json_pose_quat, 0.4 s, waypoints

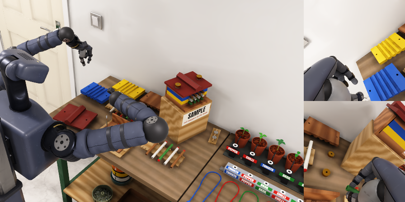R 491 -250 126, 12 -5 -99, 92 -37 13, 1, tips 15 34 124, 16 56 126, 6 44 65, -10 42 57, -22 41 52. L 579 168 243, 0 0 -100, -100 0 0, 8, tips 15 -30 124, 15 -63 125, 6 -43 75, -10 -40 66, -22 -39 60. Base. Camera -501 -908 1153, 68 41 -61, 56 -83 7
{"right": {"position": [0.491, -0.250, 0.126], "rotation": [0.055, 0.826, 0.559, 0.037], "gripper": 0.001, "thumb": [0.015, 0.034, 0.124], "index": [0.016, 0.056, 0.126], "middle": [0.006, 0.044, 0.065], "ring": [-0.010, 0.042, 0.057], "little": [-0.022, 0.041, 0.052]}, "left": {"position": [0.579, 0.168, 0.243], "rotation": [0.001, 0.707, -0.707, 0.000], "gripper": 0.008, "thumb": [0.015, -0.030, 0.124], "index": [0.015, -0.063, 0.125], "middle": [0.006, -0.043, 0.075], "ring": [-0.010, -0.040, 0.066], "little": [-0.022, -0.039, 0.060]}, "base": [0.000, 0.000, 0.000]}

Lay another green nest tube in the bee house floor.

{"right": {"position": [0.458, -0.228, 0.144], "rotation": [0.029, 0.611, 0.790, 0.036], "gripper": 0.000, "thumb": [0.016, 0.043, 0.122], "index": [0.017, 0.047, 0.124], "little": [-0.021, 0.041, 0.052]}, "left": {"index": [0.015, -0.064, 0.126], "middle": [0.006, -0.044, 0.074], "little": [-0.021, -0.039, 0.060]}}
